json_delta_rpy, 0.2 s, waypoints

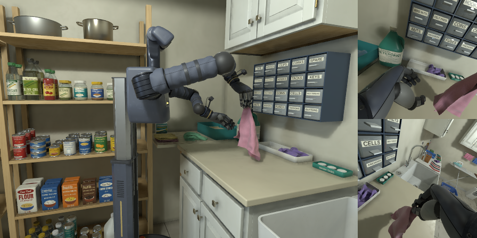R 550 41 1217, 23 9 -97, 47 -88 3, 0, tips 16 40 125, 21 51 126, 4 46 125, -13 47 122, -27 49 109. L 487 175 1078, 61 -51 -60, -66 -75 -5, 37, tips 15 -21 125, 21 -73 125, 4 -73 126, -12 -73 122, -28 -75 109. Base. Camera 288 -1078 1286, -9 99 -13, 100 10 1

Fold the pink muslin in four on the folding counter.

{"right": {"position": {"x": -0.5, "y": 0.9, "z": -0.1}, "rotation": {"roll": 0.5, "pitch": -0.5, "yaw": -7.5}, "thumb": {"thumb_x": 0.1, "thumb_y": 16.0, "thumb_z": -6.0}, "index": {"index_x": -1.5, "index_y": -12.4, "index_z": -4.0}, "middle": {"middle_x": 0.4, "middle_y": -3.2, "middle_z": -1.8}, "little": {"little_x": -0.2, "little_y": 0.2, "little_z": 0.0}}, "left": {"position": {"x": -1.5, "y": -5.4, "z": 1.1}, "rotation": {"roll": -1.0, "pitch": -0.4, "yaw": 3.0}, "thumb": {"thumb_x": -0.1, "thumb_y": -0.2, "thumb_z": 0.0}, "index": {"index_x": -0.2, "index_y": -0.3, "index_z": 0.6}, "middle": {"middle_x": 0.0, "middle_y": 0.1, "middle_z": 0.0}, "ring": {"ring_x": 0.0, "ring_y": 0.1, "ring_z": 0.0}, "little": {"little_x": 0.0, "little_y": 0.2, "little_z": 0.0}}}
